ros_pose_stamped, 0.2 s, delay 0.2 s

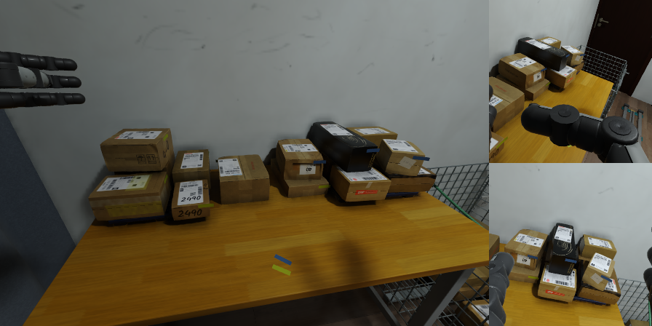R 327 -448 461, 100 -5 -7, -2 -95 32, 117, tips 0 -61 150, 23 74 147, 0 74 147, -23 74 147. L 430 159 442, 40 -91 -7, -90 -41 14, 32, tips 0 -24 118, 23 -74 147, 0 -74 147, -23 -74 147. Base. Camera 140 -14 466, 88 -14 -46, -15 -99 0
right_pose: {position: {x: 0.3273, y: -0.4481, z: 0.4609}, orientation: {x: 0.724, y: 0.103, z: 0.670, w: 0.129}}
right_gripper: {position: 0.1166}
right_thumb: {thumb_x: 0.0000, thumb_y: -0.0606, thumb_z: 0.1503}
right_index: {index_x: 0.0230, index_y: 0.0736, index_z: 0.1467}
right_middle: {middle_x: 0.0000, middle_y: 0.0736, middle_z: 0.1468}
right_ring: {ring_x: -0.0230, ring_y: 0.0736, ring_z: 0.1467}
left_pose: {position: {x: 0.4302, y: 0.1589, z: 0.4421}, orientation: {x: 0.639, y: -0.355, z: 0.543, w: 0.413}}
left_gripper: {position: 0.0321}
left_thumb: {thumb_x: 0.0000, thumb_y: -0.0243, thumb_z: 0.1178}
left_index: {index_x: 0.0230, index_y: -0.0741, index_z: 0.1465}
left_middle: {middle_x: 0.0000, middle_y: -0.0741, middle_z: 0.1465}
left_ring: {ring_x: -0.0230, ring_y: -0.0741, ring_z: 0.1465}
base: {forward: 0.0000, left: 0.0000, turn_left: 0.000}

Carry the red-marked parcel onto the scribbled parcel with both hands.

right_gripper: {position: 0.0760}
right_thumb: {thumb_x: 0.0000, thumb_y: -0.0166, thumb_z: 0.1496}
left_pose: {position: {x: 0.4302, y: 0.1588, z: 0.4419}, orientation: {x: 0.639, y: -0.355, z: 0.542, w: 0.413}}
left_gripper: {position: 0.0293}
left_thumb: {thumb_x: 0.0000, thumb_y: -0.0268, thumb_z: 0.1048}
